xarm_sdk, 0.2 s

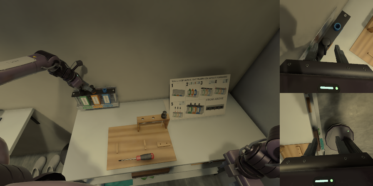R 326 -277 231, 2 -4 -100, -92 -38 0, 50. L 586 485 257, 38 -28 -88, -59 -81 0, 46. Base. Head 16 47. Camera 134 23 810, 65 19 -73, 28 -96 0
right.set_servo_cartesian([325.8, -277.1, 230.7, -179.8, -2.6, -67.6])
right.set_gripper_position(388)
left.set_servo_cartesian([585.9, 485.4, 257.4, -179.8, -28.2, -36.3])
left.set_gripper_position(356)
base.move(0.0, 0.0, 0.0)
head.move(16.0, 47.0)

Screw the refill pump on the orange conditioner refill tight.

right.set_servo_cartesian([325.2, -277.0, 230.8, -179.8, -2.6, -67.6])
left.set_servo_cartesian([574.9, 483.9, 275.3, -179.9, -28.2, -18.8])
base.move(-0.1, 0.0, 0.0)
